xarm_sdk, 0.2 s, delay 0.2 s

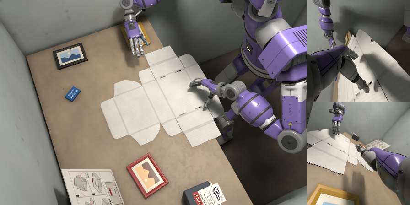R 447 -329 860, 7 36 -93, 19 91 37, 29, tips 62 100 76, 26 138 103, 4 151 105, -17 143 100. L 275 40 841, 50 -3 -87, 1 100 -3, 96, tips 15 12 123, 21 -106 124, 4 -107 126, -13 -107 122. Base. Camera 741 554 2092, -18 -41 -90, -92 40 0
right.set_servo_cartesian([447.0, -328.9, 860.2, 158.4, -0.3, 168.3])
right.set_gripper_position(261)
right.move_thumb(62.0, 100.0, 76.2)
right.move_index(26.3, 138.4, 103.1)
right.move_middle(3.8, 150.7, 104.6)
right.move_ring(-17.4, 142.8, 100.5)
left.set_servo_cartesian([274.7, 39.8, 841.4, -178.0, 29.8, -179.8])
left.set_gripper_position(850)
left.move_thumb(15.1, 12.3, 123.0)
left.move_index(21.1, -106.0, 124.1)
left.move_middle(3.8, -106.6, 125.5)
left.move_ring(-12.5, -106.9, 121.5)
base.move(0.0, 0.0, 0.0)

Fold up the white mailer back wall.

right.set_servo_cartesian([459.6, -330.2, 829.1, 158.4, -0.3, 168.3])
right.set_gripper_position(254)
right.move_thumb(55.0, 104.0, 75.2)
right.move_index(26.3, 143.4, 97.1)
right.move_middle(4.8, 153.7, 101.6)
right.move_ring(-17.4, 145.8, 96.5)
left.set_servo_cartesian([274.6, 39.8, 837.4, -178.0, 29.8, -179.7])
left.move_thumb(15.0, 12.0, 123.1)
left.move_index(21.1, -105.7, 124.2)
left.move_middle(4.3, -105.8, 124.9)
base.move(-0.1, 0.1, 0.0)
